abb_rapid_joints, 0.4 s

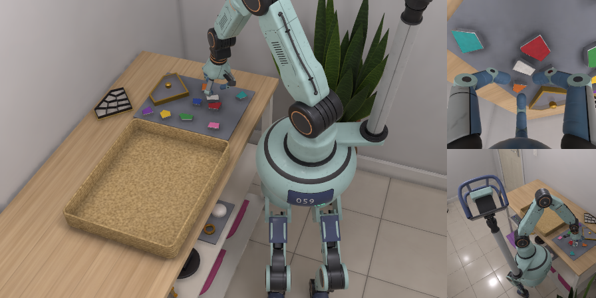R joints 139 31 123 19 22 -71, -386 -309 62, -18 -15 -97, 11 -98 14, 40, tips 0 -28 133, 24 14 132, -24 14 133. Torso joints 183. Base. Camera 1107 -228 1241, -71 -3 -71, 0 100 -4
MoveAbsJ [139.0,30.7,123.0,18.6,21.8,-70.7], vmax, fine, tool0;
g_MoveTo 39.9;
Set_thumb [0.0,-28.1,132.6];
Set_index [24.2,14.0,132.4];
Set_middle [-24.1,13.9,132.5];
Set_torso [183.1];
Set_base [0.0,0.0,0.0];

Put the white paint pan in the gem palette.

MoveAbsJ [139.6,32.6,121.4,20.1,23.9,-73.0], vmax, fine, tool0;
g_MoveTo 37.9;
Set_thumb [0.0,-25.1,132.1];
Set_index [22.7,13.0,131.8];
Set_middle [-22.7,12.9,132.0];
Set_base [-0.1,0.3,0.0];
